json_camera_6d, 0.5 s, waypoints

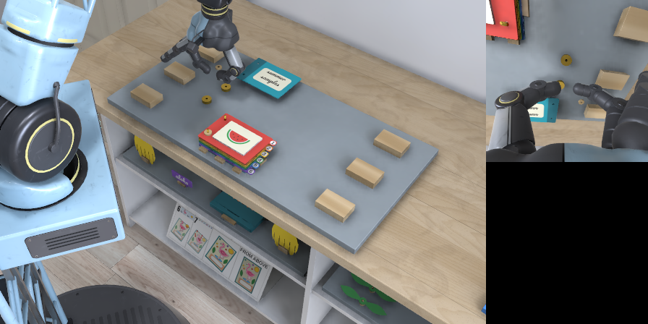R -72 -214 1434, -5 67 74, -84 -43 33, 20, tips 0 -22 158, 30 124 157, 0 21 160, -30 125 157. Camera 973, 0 -69 -72
{"arm": {"position": [-0.072, -0.214, 1.434], "rotation": [-0.544, 0.604, -0.582, -0.838, -0.432, 0.334], "gripper": 0.020, "thumb": [0.000, -0.022, 0.158], "index": [0.030, 0.124, 0.157], "middle": [0.000, 0.021, 0.160], "ring": [-0.030, 0.125, 0.157]}}

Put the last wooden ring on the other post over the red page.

{"arm": {"position": [-0.067, -0.272, 1.519], "rotation": [-0.478, 0.640, -0.602, -0.877, -0.384, 0.288], "gripper": 0.020, "thumb": [0.000, -0.022, 0.158], "index": [0.030, 0.124, 0.157], "middle": [0.000, 0.021, 0.160], "ring": [-0.030, 0.125, 0.157]}}
